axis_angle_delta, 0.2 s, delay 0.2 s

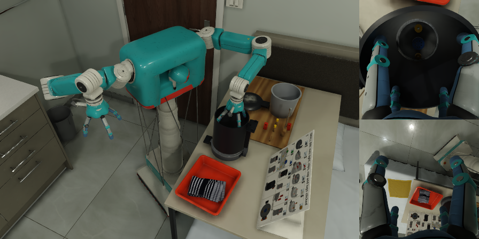R 320 -495 450, 0 0 -100, 0 100 0, 126, tips 0 -73 123, 72 0 123, 0 72 123, -72 0 123. L 447 100 228, -5 -3 -100, -27 -96 4, 126, tips 0 81 117, 75 0 123, 0 -71 125, -74 0 124. Base. Camera 1149 -697 1239, -59 40 -70, 59 81 -3

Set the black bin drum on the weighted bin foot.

right position: 0.0 0.0 0.0; index: 0.0 0.0 0.0; ring: 0.0 0.0 0.0
left position: -0.1 0.1 -0.2; rotation: 0.25 0.78 0.58 0.9; thumb: 0.0 2.5 -2.0; index: 2.1 0.0 -2.3; middle: 0.0 -2.5 -2.5; ring: -2.3 0.0 -2.3
base: 0.0 0.0 0.0
